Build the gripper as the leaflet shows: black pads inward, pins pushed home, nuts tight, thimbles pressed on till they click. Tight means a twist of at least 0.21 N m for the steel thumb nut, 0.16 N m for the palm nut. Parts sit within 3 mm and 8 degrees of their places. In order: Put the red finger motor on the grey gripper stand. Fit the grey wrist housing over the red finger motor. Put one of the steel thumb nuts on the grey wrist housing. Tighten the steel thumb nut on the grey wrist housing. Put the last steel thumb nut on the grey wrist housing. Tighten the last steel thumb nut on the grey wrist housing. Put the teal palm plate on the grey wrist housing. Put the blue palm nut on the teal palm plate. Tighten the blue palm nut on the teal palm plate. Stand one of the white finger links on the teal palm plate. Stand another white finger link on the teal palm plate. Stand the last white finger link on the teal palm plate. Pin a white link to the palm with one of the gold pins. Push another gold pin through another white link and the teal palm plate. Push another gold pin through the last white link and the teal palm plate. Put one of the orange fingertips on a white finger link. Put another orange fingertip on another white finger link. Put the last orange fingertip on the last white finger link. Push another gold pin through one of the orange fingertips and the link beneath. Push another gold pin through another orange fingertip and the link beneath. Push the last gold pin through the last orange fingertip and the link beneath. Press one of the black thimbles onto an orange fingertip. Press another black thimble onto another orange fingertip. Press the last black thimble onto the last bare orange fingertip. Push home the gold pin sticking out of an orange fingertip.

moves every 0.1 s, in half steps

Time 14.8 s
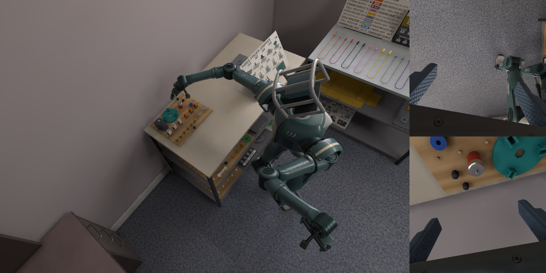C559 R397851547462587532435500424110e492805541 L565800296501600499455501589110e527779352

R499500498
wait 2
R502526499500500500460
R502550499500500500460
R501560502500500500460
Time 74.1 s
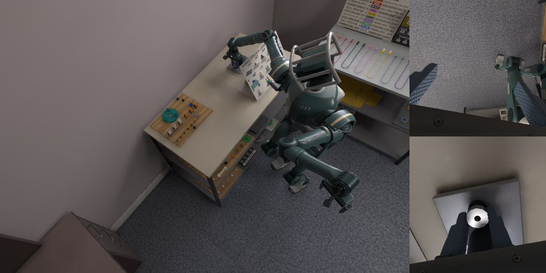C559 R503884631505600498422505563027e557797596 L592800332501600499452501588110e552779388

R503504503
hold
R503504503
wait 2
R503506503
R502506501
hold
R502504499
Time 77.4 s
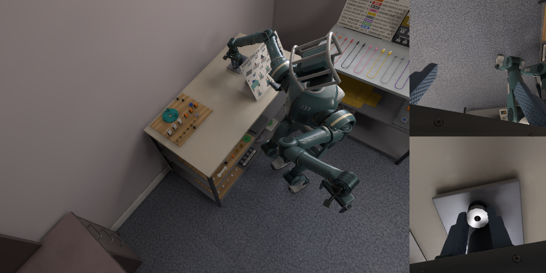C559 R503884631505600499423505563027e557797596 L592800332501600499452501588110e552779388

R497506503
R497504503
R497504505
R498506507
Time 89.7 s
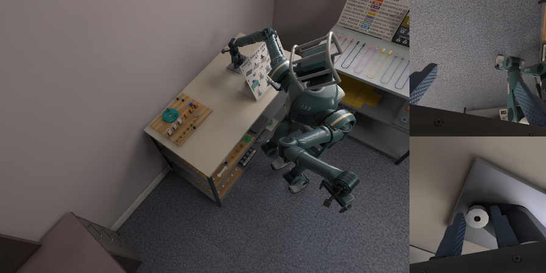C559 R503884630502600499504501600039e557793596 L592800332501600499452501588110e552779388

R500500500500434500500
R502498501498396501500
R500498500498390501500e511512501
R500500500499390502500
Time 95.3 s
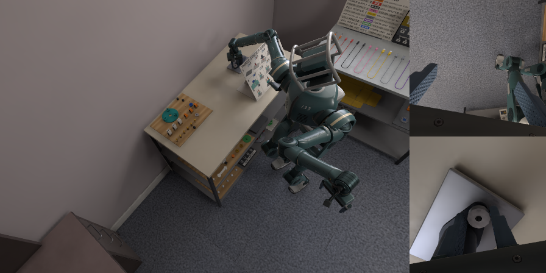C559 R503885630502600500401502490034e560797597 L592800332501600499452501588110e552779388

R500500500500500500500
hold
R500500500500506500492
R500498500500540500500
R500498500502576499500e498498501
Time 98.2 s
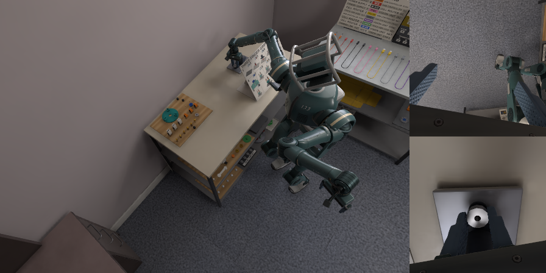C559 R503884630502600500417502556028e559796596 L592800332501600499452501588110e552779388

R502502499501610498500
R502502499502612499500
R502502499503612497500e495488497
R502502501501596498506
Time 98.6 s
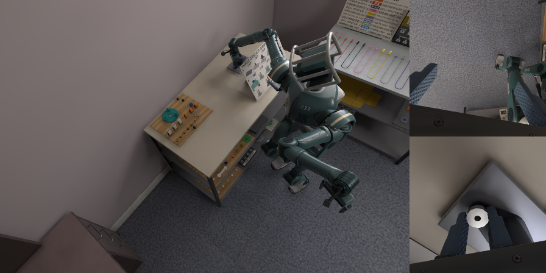C559 R503884630502600500484500599028e557794596 L592800332501600499452501588110e552779388

R502502501499520498500
R500500500500438500500
R498500501499398502500e511510501
R498500501497390503500
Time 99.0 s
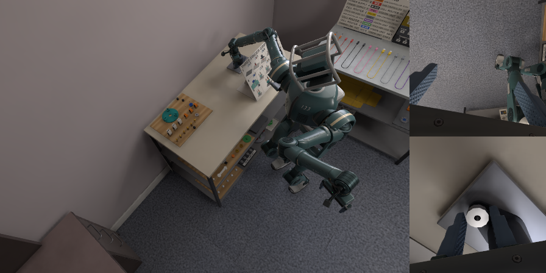C559 R503884630502600500463501593034e558794596 L592800332501600499452501588110e552779388

R500500500498390501500
R500500500498388501500e504510501
R500498500498388501500
R500498500498388501500e509514502
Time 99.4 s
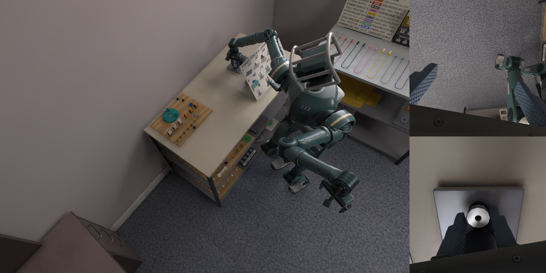C559 R503884631503600500407502536034e559796596 L592800332501600499452501588110e552779388

R498500501498390501500
R500502500498404501492
R500500500500480500500
R502500499500562500500e498496501
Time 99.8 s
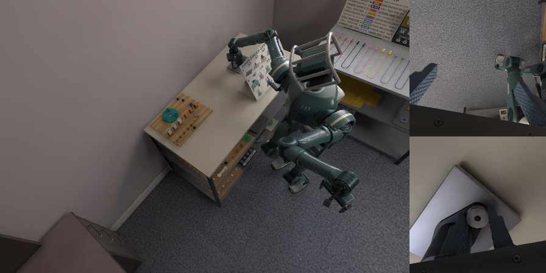C559 R503885630502600500402502482029e560798597 L592800332501600499452501588110e552779388

R502500501502602499500
R502500501501610498500e496494499
R502500501501612498500
R502500501501612498500
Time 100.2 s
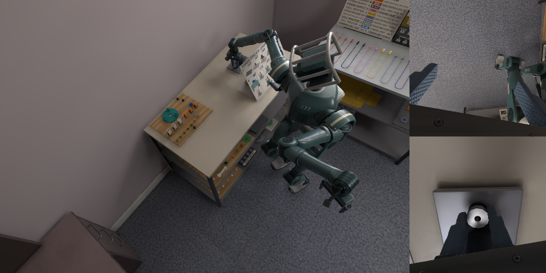C559 R503884630502600499417502556028e559796596 L592800332501600499452501588110e552779388

R502500501503612497500e493488498
R502502501503612497500
R502502499503612497500
R502502501501598498506e495490497
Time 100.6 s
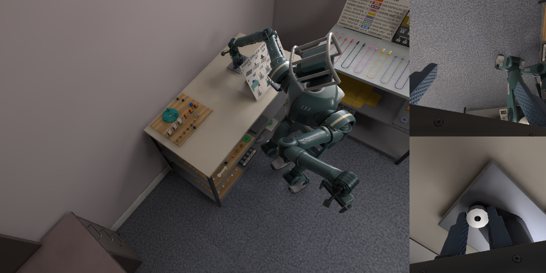C559 R503884630502600500475501597028e557793596 L592800332501600499452501588110e552779388

R502500501500526500500
R500500500498448501500
R500500500498410501500e505514503
R498500501499402502500
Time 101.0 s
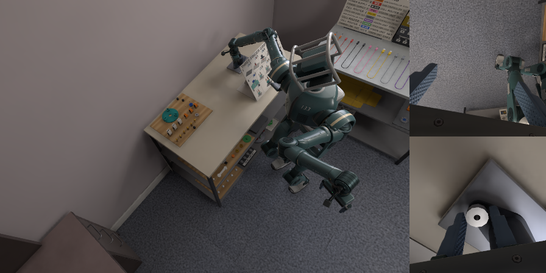C559 R503885631503600499477501597034e557795596 L592800332501600499452501588110e552779388

R498500501499402502500
R500500500498402501500
R499500498498402501500e506508500
R500500500498402501500
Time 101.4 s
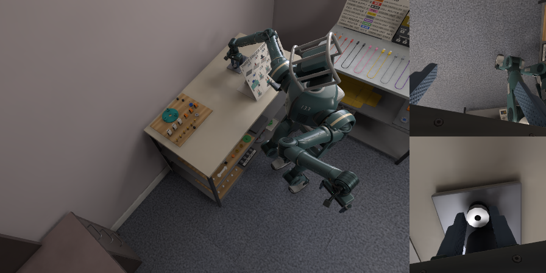C559 R503885631503600499413503550034e559796596 L592800332501600499452501588110e552779388

R500500500498402501500
R498498501498408501500e506510500
R500500500498442501500
hold
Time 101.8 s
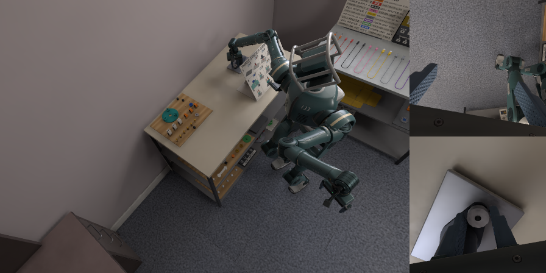C559 R503884630503600499400503494034e560798597 L592800332501600499452501588110e552779388

R500500500500496500500
R500500500
hold
R500500500500508500492
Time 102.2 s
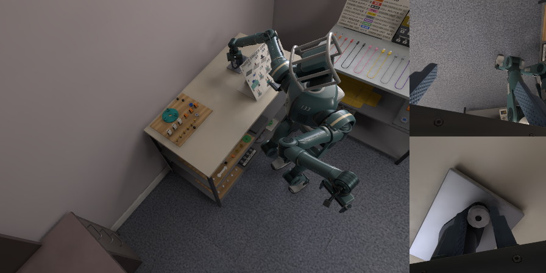C559 R503885631503600499401503490034e560798597 L592800332501600499452501588110e552779388

R500500500502542499500
R500500500502576499500
R502500501502594499500e496496501
R502502501501598498500
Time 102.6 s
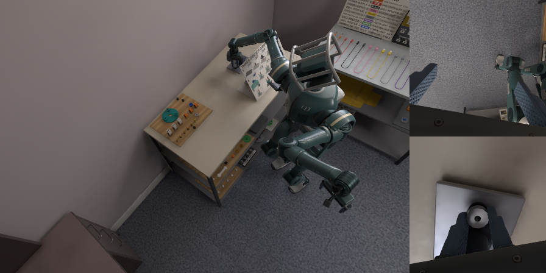C559 R503885630502600499406502535028e559797596 L592800332501600499452501588110e552779388

R502502501501600498500
R502502499503600497500
R502502499504598499500e498494501
R502502499502598499500
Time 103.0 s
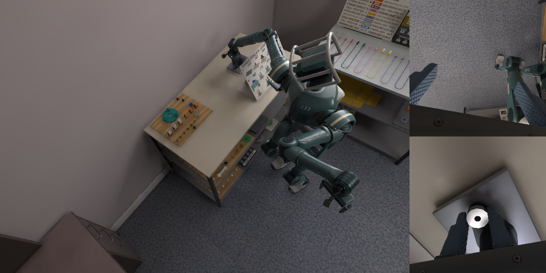C559 R503885630503600500446501584028e558795596 L592800332501600499452501588110e552779388

R502502501501598498500
R502502501501584498506
R502502501500514500500
R500500500498436501500e509512502
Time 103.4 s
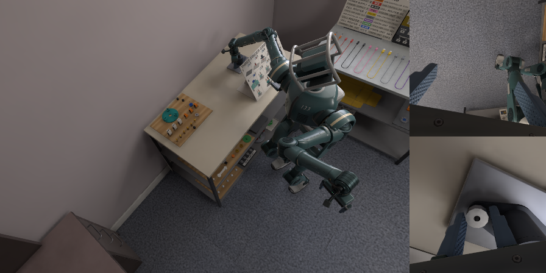C559 R503885631502600500505500600033e557793596 L592800332501600499452501588110e552779388

R498498501498396501500
R498500501498390501500
R500500500498390501500
R500500500498388501500e511514501
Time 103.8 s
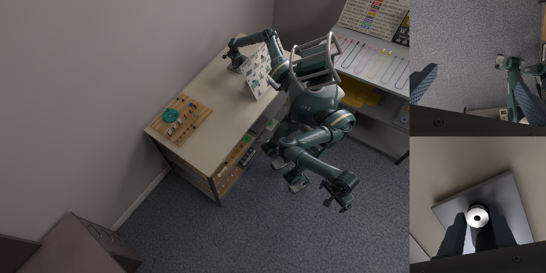C559 R503885631503600500429502571034e558795596 L592800332501600499452501588110e552779388

R500500500497388503500
R500500500496390501500
R500498500498390501500
R498498499498404501492
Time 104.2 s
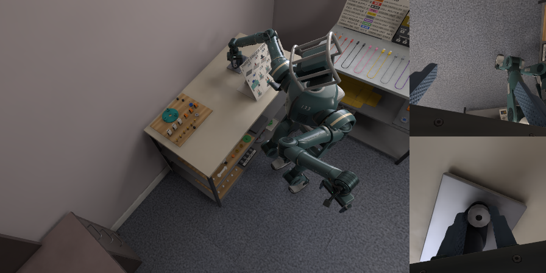C559 R503885631503600499400503507034e559798597 L592800332501600499452501588110e552779388

R500500500500480500500e506506500
R500502500502562499500
R502502501502602499500
R502502501501610498500
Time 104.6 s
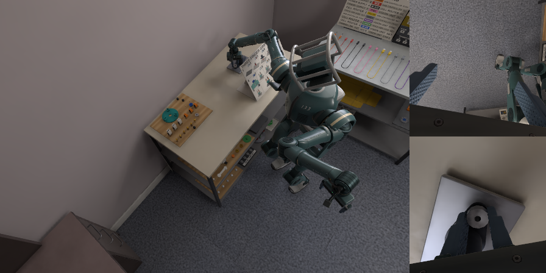C559 R503885630502600500402502519028e559797596 L592800332501600499452501588110e552779388

R502502501501612498500e496494499
R502502501503614497500
R502502501503612497500
R502502501503612497500
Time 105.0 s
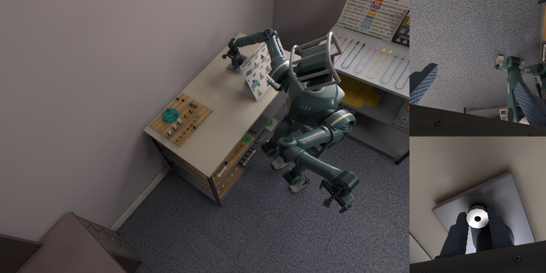C559 R503885630502600499447502585028e558795596 L592800332501600499452501588110e552779388

R502502501501612498500e495490497
R502502501502596499506
R502502501502522499500
R502502501500440500500
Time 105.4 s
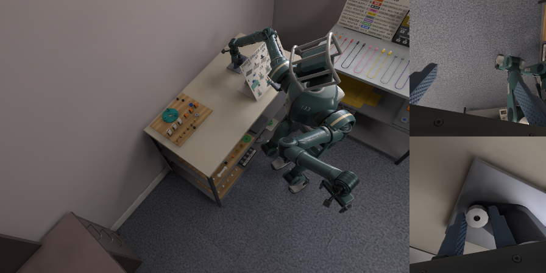C559 R503885631502600500499500600034e557793596 L592800332501600499452501588110e552779388

R500500500498398501500e507512502
R500498500498390501500
R498500501498388501500
R500500500498388501500e507514502
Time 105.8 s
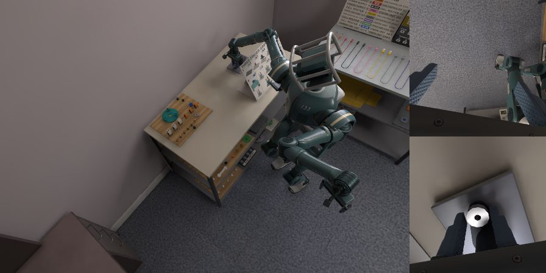C559 R503885631503600500429502571034e558795596 L592800332501600499452501588110e552779388

R500500500496388501500
R500500500496390501500
R498500501498390501500e504512501
R498500499499404502492
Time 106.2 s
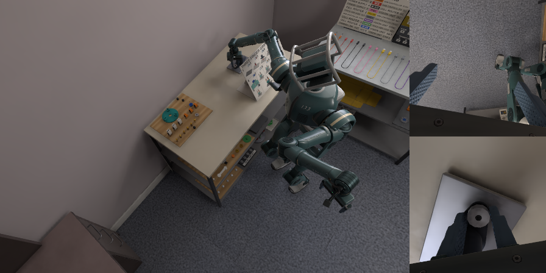C559 R503885631503600500400503497034e559798597 L592800332501600499452501588110e552779388

R500500500500478500500
R502500501502562499500
R502500501502604499500
R502500501501612498496e496494499
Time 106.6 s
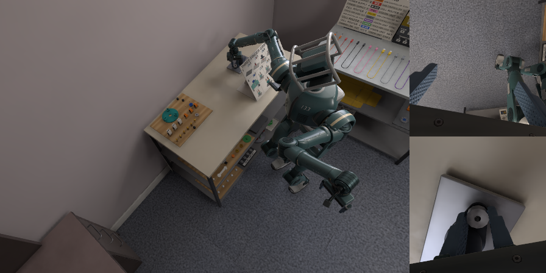C559 R503885630502600500402502519029e559797596 L592800332501600499452501588110e552779388

R502500499501612498500
R502500499501612498500
R502500499501612498500e493488498
R500500500501610498500
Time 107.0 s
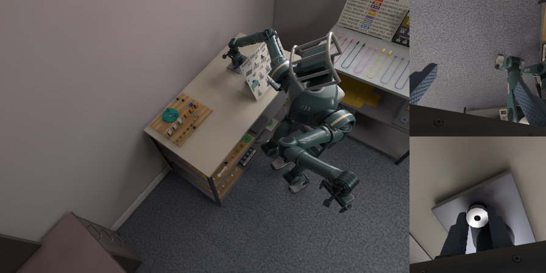C559 R503885631502600499447502585028e558795596 L592800332501600499452501588110e552779388

R500500500503610497500e495490497
R500500500504596499506
R500500500502526499500
R500500500498450501500
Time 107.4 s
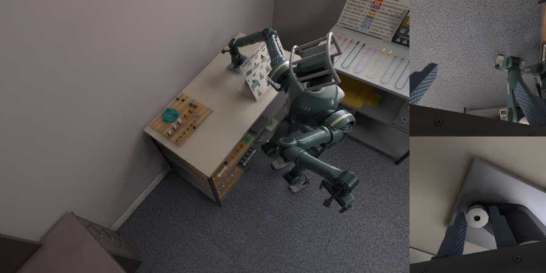C559 R503885631502600500501500600034e557793596 L592800332501600499452501588110e552779388

R500500500498410501500e505512503
R500500500498402501500
R500500500498402501500
R501500502498402501500e509514502
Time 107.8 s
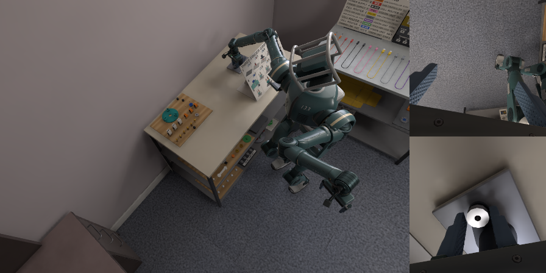C559 R503885630503600500445502583034e558795596 L592800332501600499452501588110e552779388

R500500500498402501500
R500500500498402501500
R500500500498402501500
R498500501496408501500
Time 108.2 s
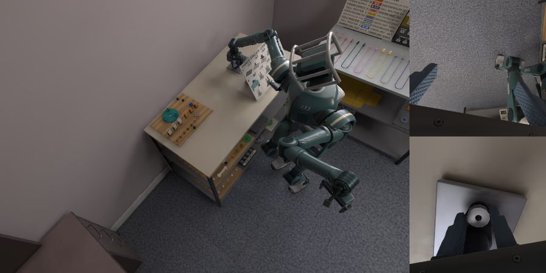C559 R503885631503600500401503517034e559797596 L592800332501600499452501588110e552779388

R500500500498442501500e502510501
R500500500500478500500
hold
R500500500
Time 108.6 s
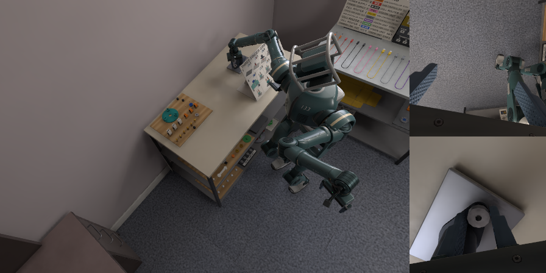C559 R503885631503600500400503490034e560798597 L592800332501600499452501588110e552779388

R500500500500508500492
R500502500500540500500
R500502500502576499500
R502502499502596499500e498496501
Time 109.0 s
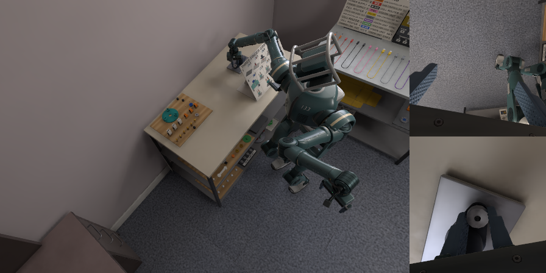C559 R503885631502600499401502510028e559797596 L592800332501600499452501588110e552779388

R502502499501598498500
R502502499501598498500
R502502499501598498500
R502502499502598499500e496496501
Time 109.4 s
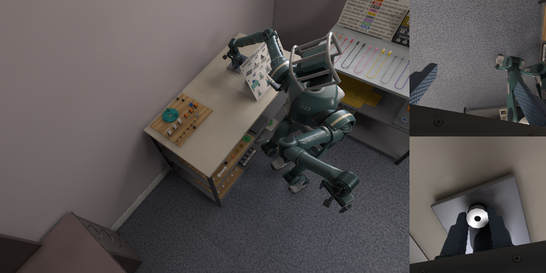C559 R503885630502600499439502579028e558795596 L592800332501600499452501588110e552779388

R502502499501598498500
R502502499501598498500
R502502501501584498506
R501502502500512500500
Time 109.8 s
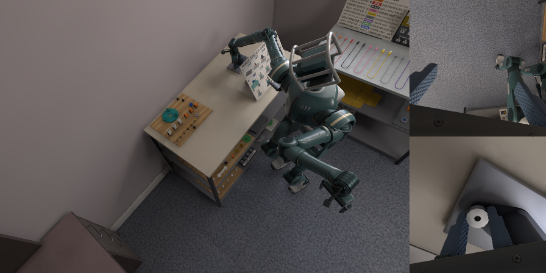C559 R503885630502600499503501600032e557794596 L592800332501600499452501588110e552779388

R500500500500436500500e507512502
R500500500498398501500
R498500501498390501500
R500500500499388502500
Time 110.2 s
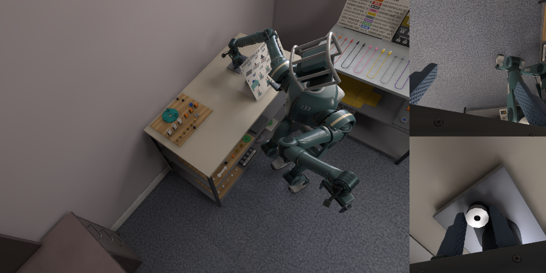C559 R503885631503600500445502584034e558796596 L592800332501600499452501588110e552779388

R499498498497388503500
R500498500498388501500e507514502
R498500501498388501500
R500500500498390501500
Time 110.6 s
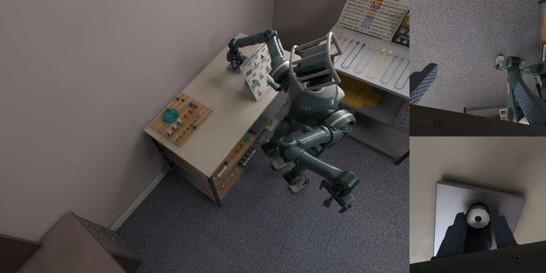C559 R503885630502600500401502516034e559798597 L592800332501600499452501588110e552779388

R501500502498404501492
R500500500500480500500e504506501
R502500501502562499500
R502500501502604499500
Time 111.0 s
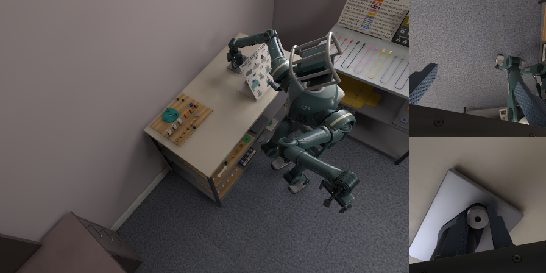C559 R503885630502600500400502499028e560798597 L592800332501600499452501588110e552779388

R502502501501612498500
R502502501501612498500e496494499
R502502501501612498500
R502502501501612498500
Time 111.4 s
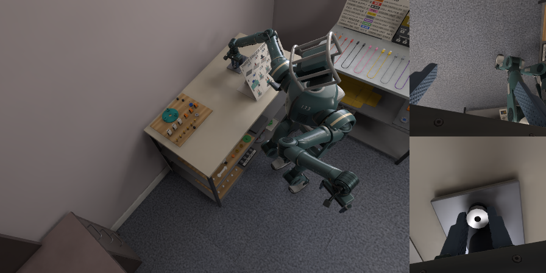C559 R503885630502600499430502572028e559796596 L592800332501600499452501588110e552779388

R502502501503612497500
R502502501503612497500e495488497
R502502501501598498506
R502502501499522498500
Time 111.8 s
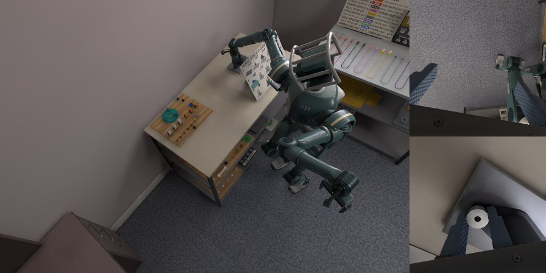C559 R503885630502600499501501600029e557794596 L592800332501600499452501588110e552779388

R502500501500440500500
R500500500498398501500e507514502
R498500501498390501500
R498500501499388502500
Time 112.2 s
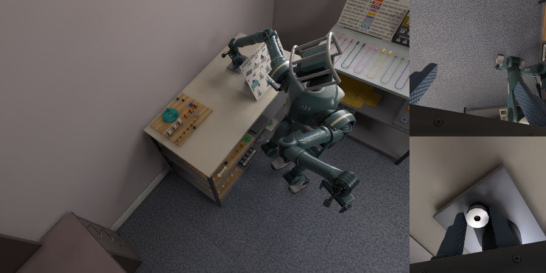C559 R503885631503600500445502583034e558796596 L592800332501600499452501588110e552779388

R500500500498388501500
R500498500498390501500e507514502
R500500500496390501500
R500500500496388501500
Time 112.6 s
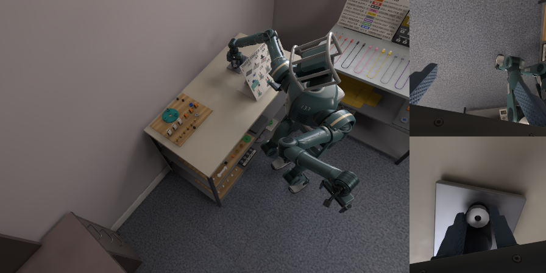C559 R503885631503600500404503527034e559798597 L592800332501600499452501588110e552779388

R500500500498404501492
R498500499500480500500e506506500
R502500499502562499500
R502500501502604499500
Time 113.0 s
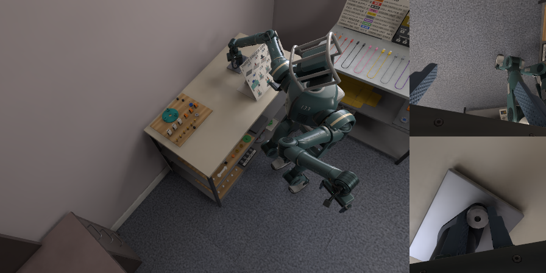C559 R503885630502600500400502499028e560799597 L592800332501600499452501588110e552779388

R502500501501610498500
R502500501501612498500
R502500501503612497500e498492499
R502502501503612497500
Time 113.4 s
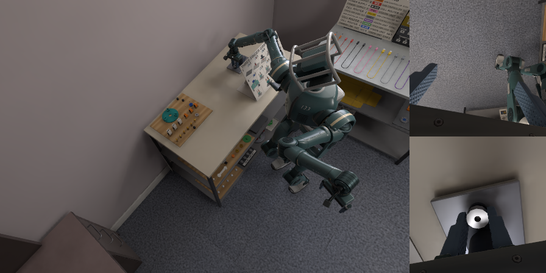C559 R503885630502600499430502572028e558796596 L592800332501600499452501588110e552779388

R502502501501612498500
R502502501501612498500
R502502501503598497506e496494499
R502502501502526499500
